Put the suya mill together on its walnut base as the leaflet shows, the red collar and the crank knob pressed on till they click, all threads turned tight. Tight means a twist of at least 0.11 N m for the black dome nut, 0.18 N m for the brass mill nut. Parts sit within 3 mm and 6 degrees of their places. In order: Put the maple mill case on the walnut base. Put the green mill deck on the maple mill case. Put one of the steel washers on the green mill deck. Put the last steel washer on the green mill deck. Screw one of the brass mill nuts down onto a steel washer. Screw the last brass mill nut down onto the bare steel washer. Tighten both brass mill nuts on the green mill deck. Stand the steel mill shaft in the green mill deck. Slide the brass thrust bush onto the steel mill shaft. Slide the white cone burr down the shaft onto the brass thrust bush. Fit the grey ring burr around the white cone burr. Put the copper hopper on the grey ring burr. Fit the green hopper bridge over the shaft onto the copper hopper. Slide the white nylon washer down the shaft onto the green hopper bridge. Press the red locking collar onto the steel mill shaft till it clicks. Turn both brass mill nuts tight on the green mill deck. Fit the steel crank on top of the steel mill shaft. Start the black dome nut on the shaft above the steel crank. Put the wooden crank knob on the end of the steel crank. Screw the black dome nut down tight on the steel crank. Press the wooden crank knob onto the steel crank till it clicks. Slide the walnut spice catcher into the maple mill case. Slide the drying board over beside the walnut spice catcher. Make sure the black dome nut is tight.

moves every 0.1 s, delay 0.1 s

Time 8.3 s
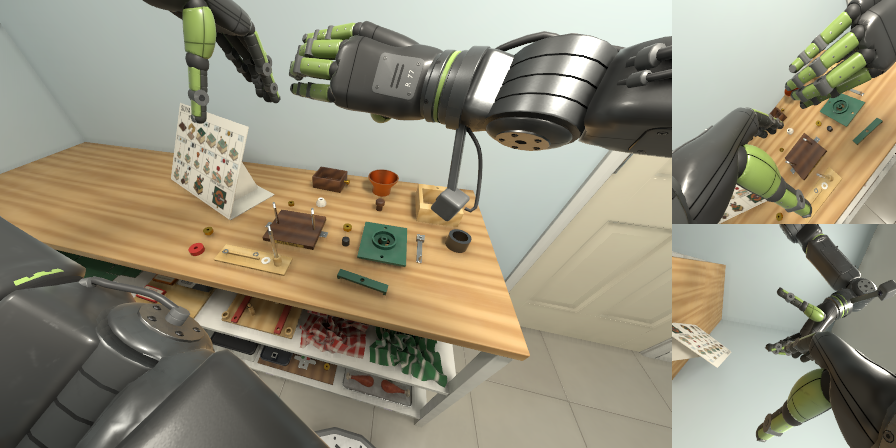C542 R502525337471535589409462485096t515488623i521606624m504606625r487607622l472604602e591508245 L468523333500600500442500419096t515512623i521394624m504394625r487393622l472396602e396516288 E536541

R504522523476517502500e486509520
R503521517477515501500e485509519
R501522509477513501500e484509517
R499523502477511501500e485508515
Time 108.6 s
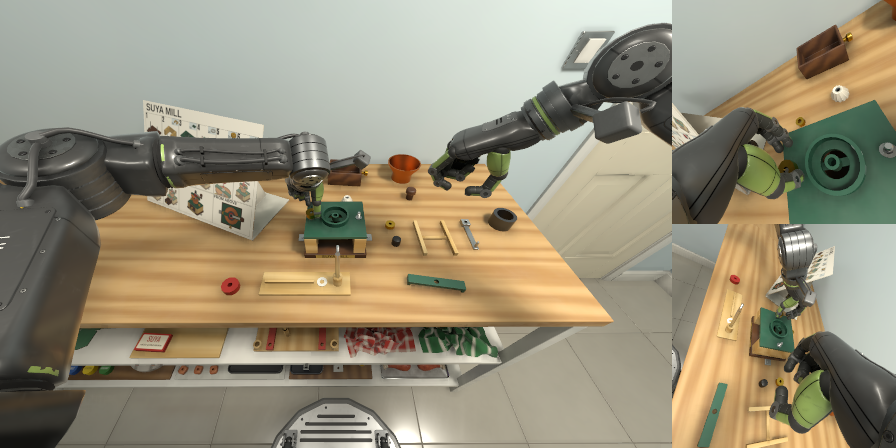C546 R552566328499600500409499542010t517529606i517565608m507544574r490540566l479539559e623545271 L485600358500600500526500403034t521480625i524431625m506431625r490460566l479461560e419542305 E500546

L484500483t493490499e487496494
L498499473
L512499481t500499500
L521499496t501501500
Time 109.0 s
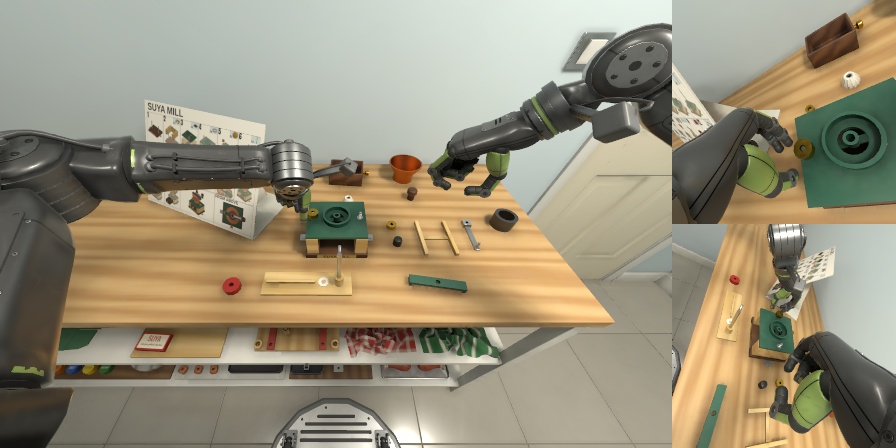C546 R553566329500600500409500542010t517529606i517565608m507544574r490540566l479539559e624545271 L480600350500600500526500404028t514474624i524431625m506431625r490460566l479461560e414541302 E500546

L526499506
L526499509t501501500i501507499
L513499516i500509499
L498499520i500503499
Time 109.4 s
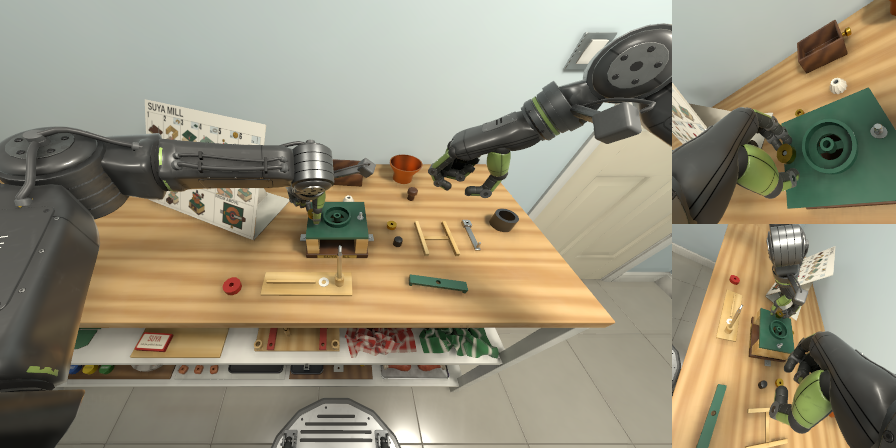C546 R553566328500600500409500542010t517529606i517565608m507544574r490540566l479539559e624545270 L488600352500600500527500404032t514475624i524429625m506426626r490460566l479461560e422541305 E500546

L485499513i500499500e492498497
L479499501e486497495
L476499496
L476500493t492495499
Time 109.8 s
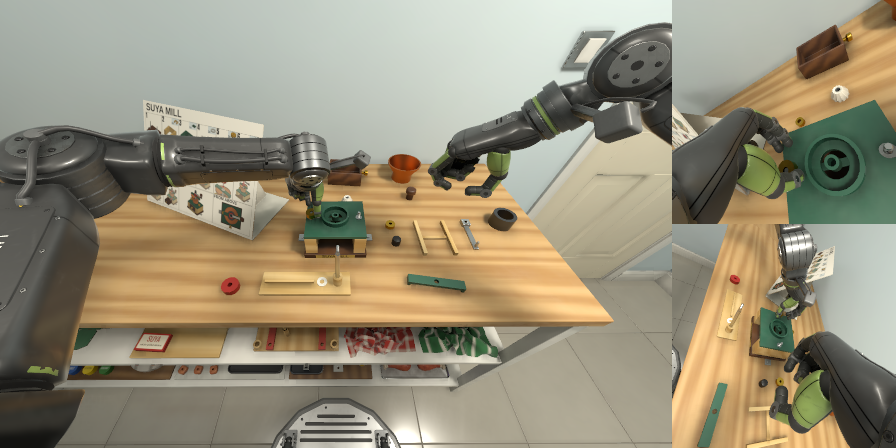C546 R552565328499600500409499542010t517529606i517565608m507544574r490540566l479539559e623545271 L485600358500600500526500403034t521480625i524431625m506431625r490460566l479461560e420541305 E500546

L484500483t492490499
L498500473
L512499481t501499500
L521498496
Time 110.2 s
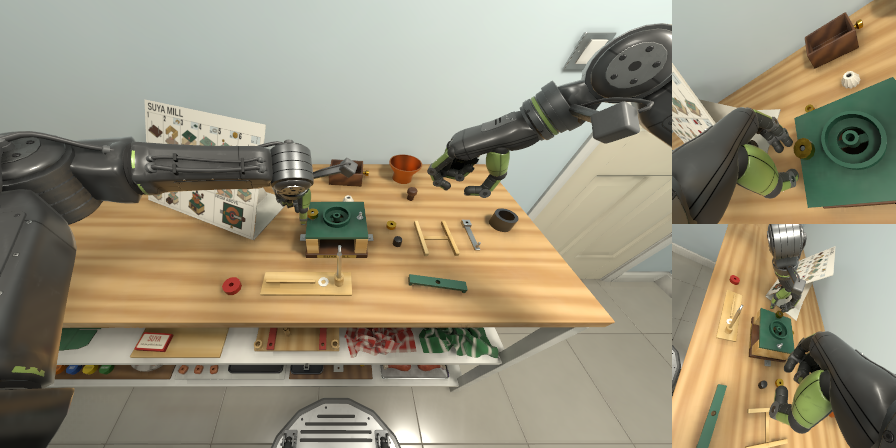C546 R553566329500600500409500542010t517529606i517565608m507544574r490540566l479539559e624545271 L480601350500600500526500404029t513474624i524431625m506431625r490460566l479461560e414541302 E500546

L526499506e525499509
L527499507t501501500i501507499e524499508
L518499503i500509499e516500505
Lm501506499
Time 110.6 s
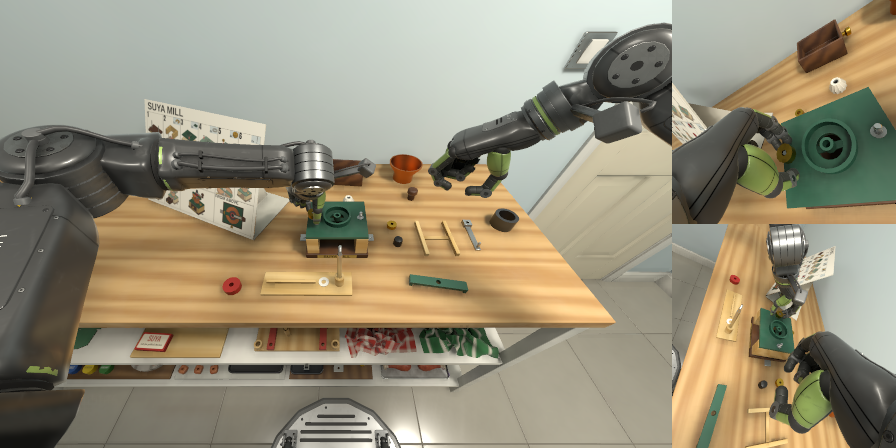C546 R553566328500600500409500542010t517529606i517565608m507544574r490540566l479539559e624545270 L488600352500600500527500404033t515475624i524429625m506426626r490460566l479461560e423541305 E500546

Li499500500m501507499
Li500499500m500508498
L498499499m500509498
L495500510i500499500m499510497
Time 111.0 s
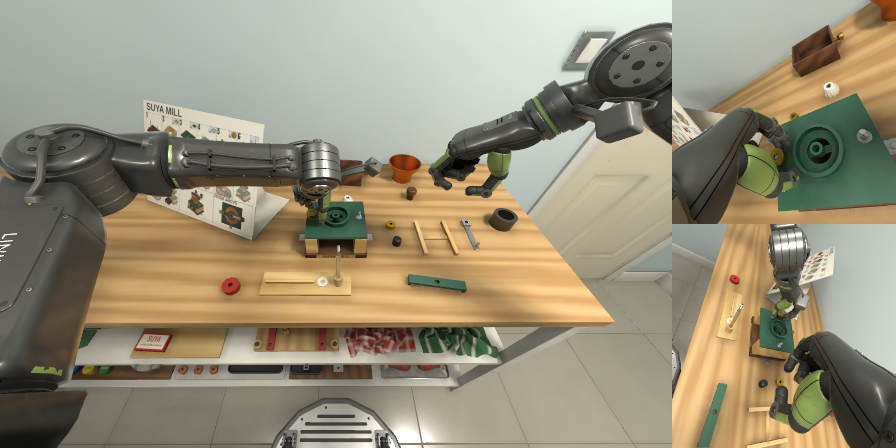C546 R553565328499600500409499542010t517529606i517565608m507544574r490540566l479539559e624545270 L490600352500600500526500404032t515475624i523432625m507426627r490460566l479461560e424541306 E500546

L490500520m499510497
L484499514m499504499
L480499502m500497501
L477499497m500496501
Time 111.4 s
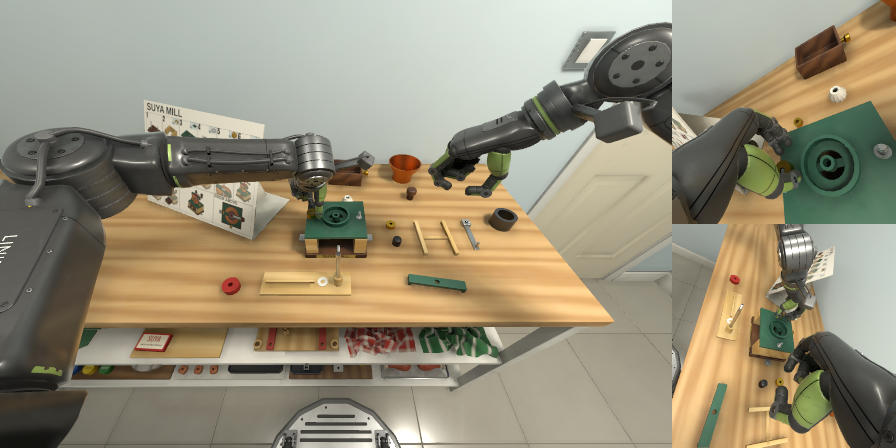C546 R553565328499600500409499542010t517529606i517565608m507544574r490540566l479539559e624545271 L487600358500600500526500403031t518479625i523431625m506436624r490460566l479461560e422542306 E500546

L476499494t494493499m500496501
L484499484t493489499e484496493
L496499473e493494496
L510499479t500499500
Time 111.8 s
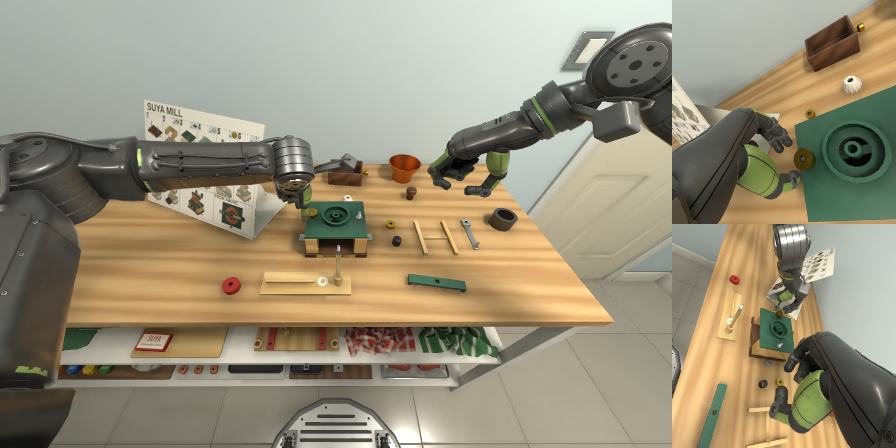C546 R553565329499600500409500542010t517529606i517565608m507544574r490540566l479539559e624545271 L479600354500600500526500404030t514476624i523431625m506431625r490460566l479461560e414541303 E500546

L520499495t502502500
L526499505
L527500509i501506500
L514500515i501509499
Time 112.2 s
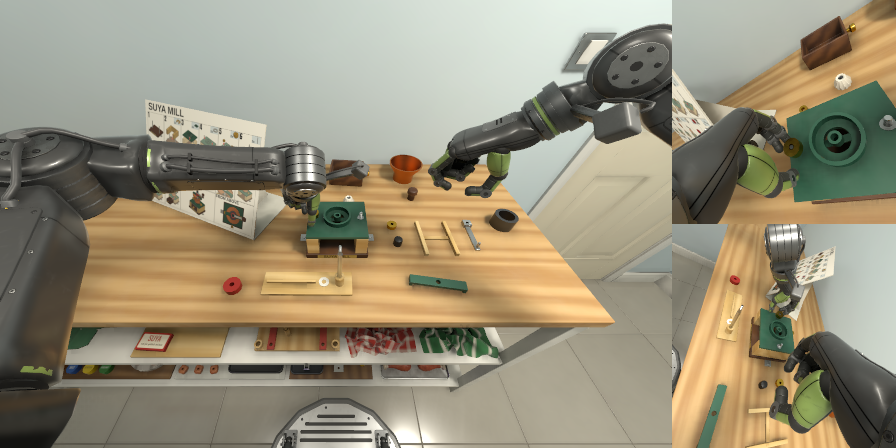C546 R553566329500600500409500542010t517529606i517565608m507544574r490540566l479539559e625545271 L486600351500600500527500404034t515475624i523423626m506430625r490460566l479461560e420541305 E500546

L499499521m501505499
L486498514i501500500
L480499502i500499500e486498495
L477500496
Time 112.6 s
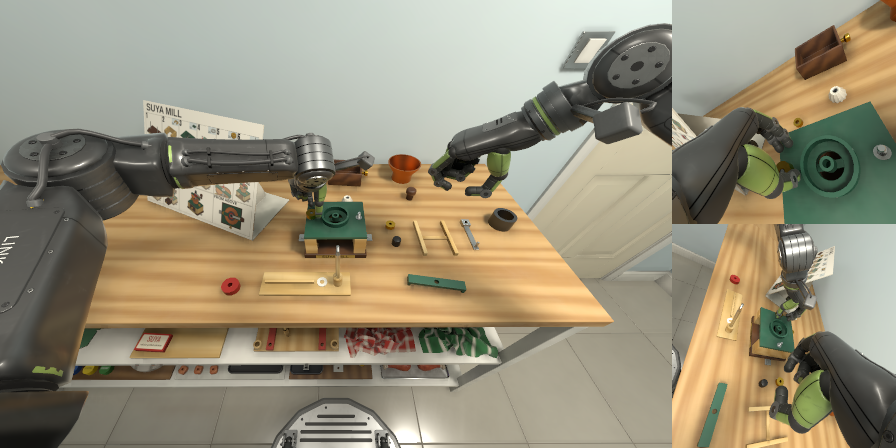C546 R553566328499600500409499542010t517529606i517565608m507544574r490540566l479539559e623545270 L487600358500600500526500403031t518478625i524432625m506431625r490460566l479461560e421542306 E500546

L475500494t493495499
L482500484t491491499
L495499473t495491499
L511498480t500498500
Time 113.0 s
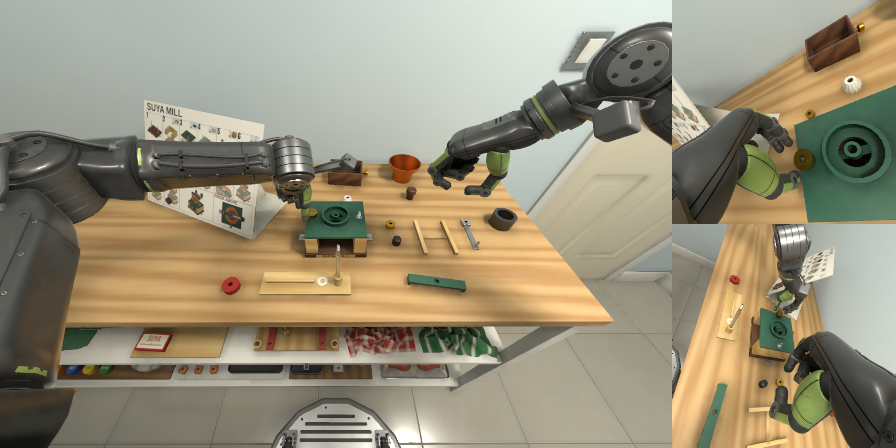C546 R552565329499600500409500542010t517529606i517565608m507544574r490540566l479539559e624545271 L479600354500600500526500404030t514476624i524431625m507431625r490460566l479461560e414541303 E500546

L521498495t502501500
L525500505e524499509
L528500509e524498508
L516499515i501509499
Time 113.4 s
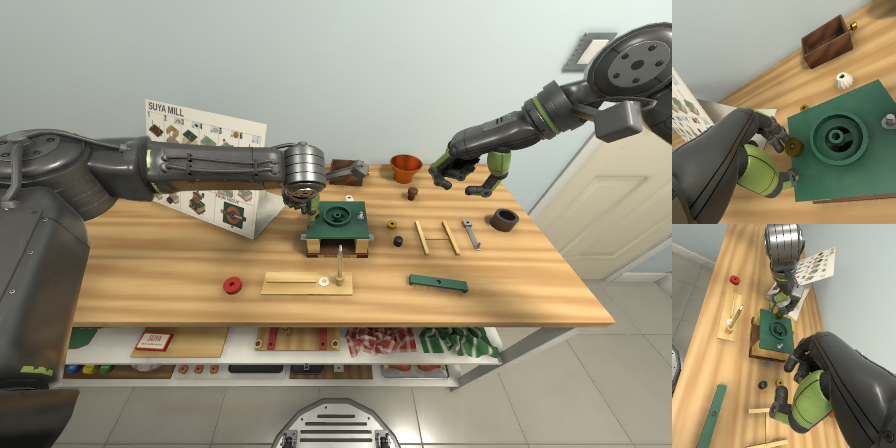C546 R553565329500600500409500542010t517529606i517565608m507544574r490540566l479539559e625545271 L486600351500600500527500404033t514475624i523424626m506431625r490460566l479461560e420541305 E500546

L501498520
L486499514i500501500
L479499502i500499500
L476499496
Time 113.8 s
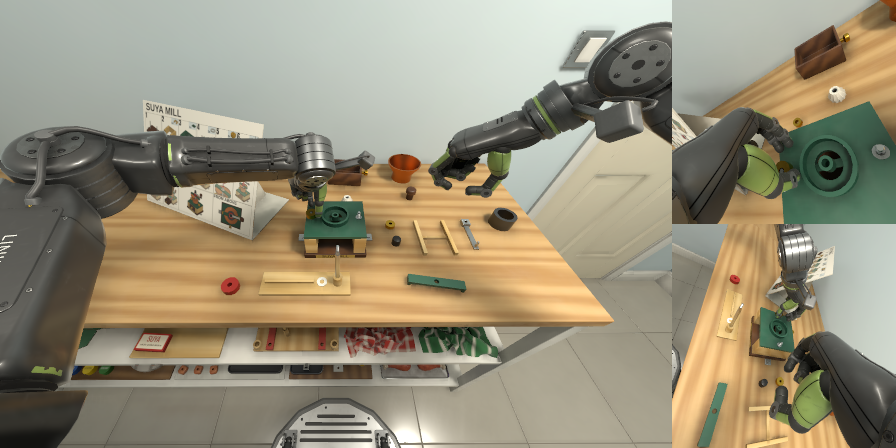C546 R553565328499600500409499542010t517529606i517565608m507544574r490540566l479539559e623545271 L487600358500600500526500403031t517477625i524432625m507431625r490460566l479461560e421542306 E500546

L476500495t494495499
L482500485t491491499
L496499473t496491499e492496496
L510498479t500498500e505493501
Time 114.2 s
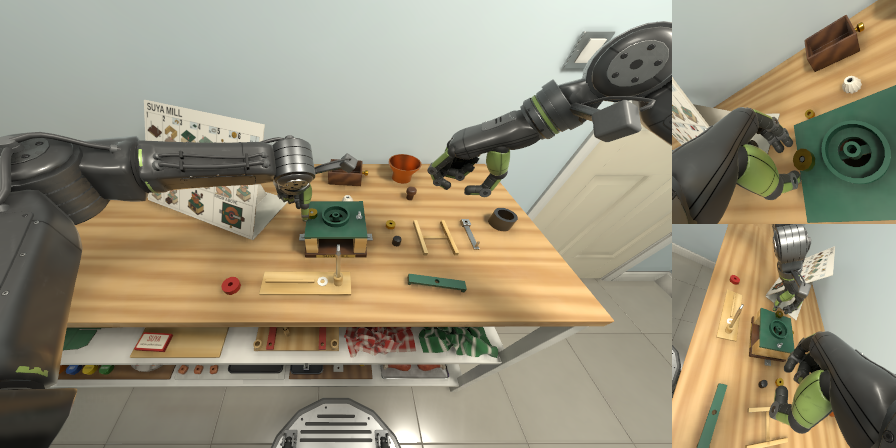C546 R552565329499600500409500542010t517529606i517565608m507544574r490540566l479539559e624545271 L479601354500600500526500404030t514477624i524431625m507431625r490460566l479461560e414542303 E500546

L520498495t501501500
L526499505t502502500i500501500
L527500508i500506499
L515500515i500509499m500501500
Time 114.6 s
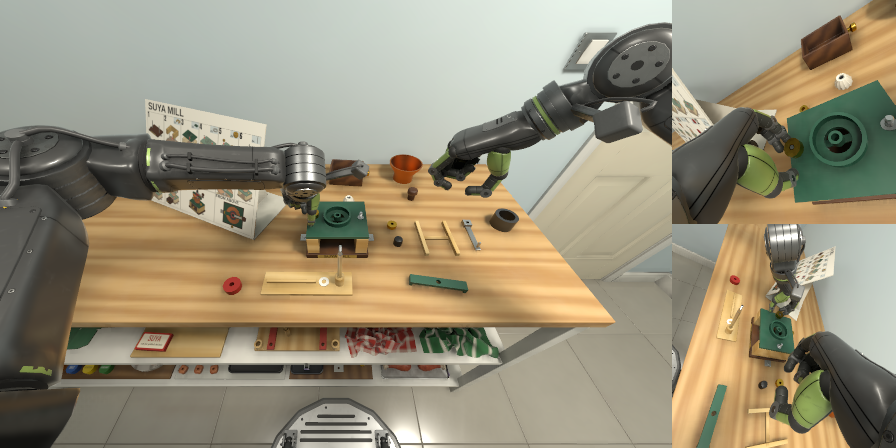C546 R553565328500600500409500542010t517529606i517565608m507544574r490540566l479539559e625545271 L486600351500600500527500404033t514475624i524424626m506430626r490460566l479461560e420540305 E500546

L500499520
L486498514i500500501m500502499
L479499502i500498500
L476499497
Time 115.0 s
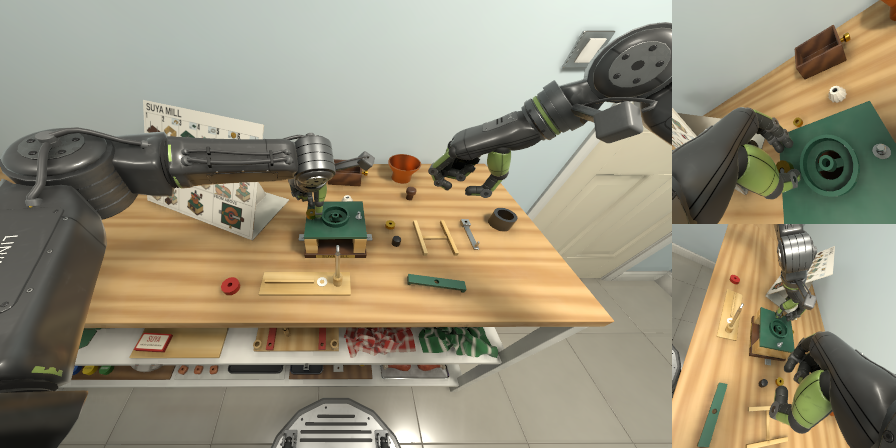C546 R553565328499600500409499542010t517529606i517565608m507544574r490540566l479539559e623545271 L487600358500600500526500403031t517478624i524432625m506431625r490460566l479461560e421542306 E500546

L477500496t494494500
L492500494t490490499e496497498
L513499491t495490498e512496504
L517498492t500498499e514498505
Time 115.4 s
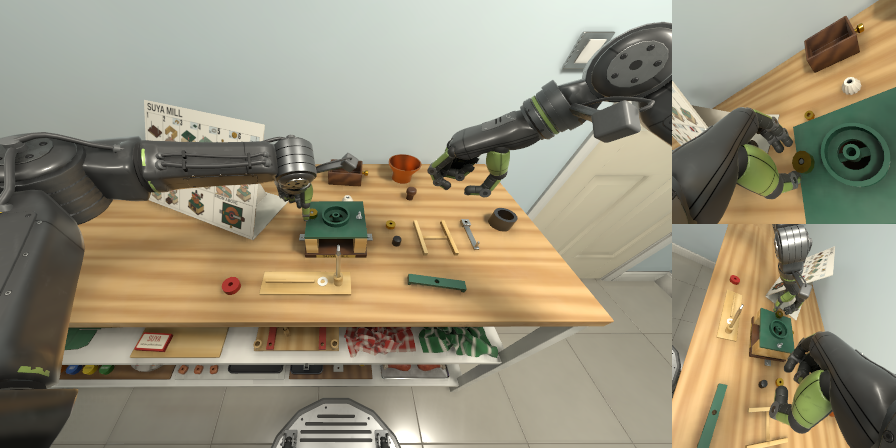C546 R553565329500600500409500542010t517529606i517565608m507544574r490540566l479539559e624545271 L481601356500600500526500404031t514477625i524431625m506431625r490460566l479461560e416542304 E500546

hold
L501499498t503502500
hold
hold
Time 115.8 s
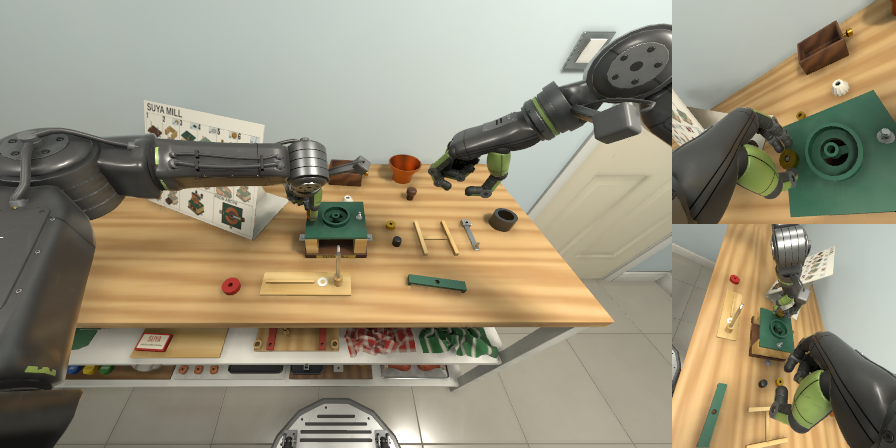C546 R553566328499600500409499542010t517529606i517565608m507544574r490540566l479539559e623545271 L485601354500600500526500404029t514475624i524431625m506431625r490460566l479461560e419541305 E500546

hold
L488499489
L481499480
L494499486
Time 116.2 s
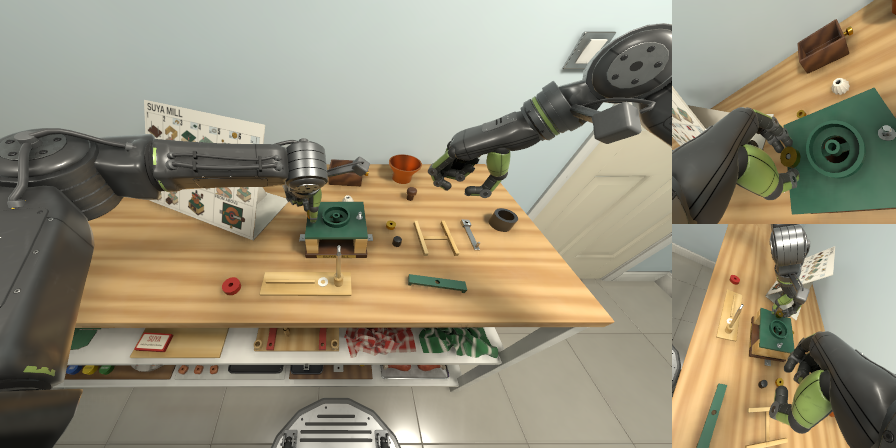C546 R553566328499600500409500542010t517529606i517565608m507544574r490540566l479539559e624545270 L483601352500600500526500403030t515476624i524430625m506431625r490460566l479461560e417541304 E500546

L514499498t500500501i499504500
L525499506i500506500
L527499509i501508499e524499508
L514499516i500511498e516500505
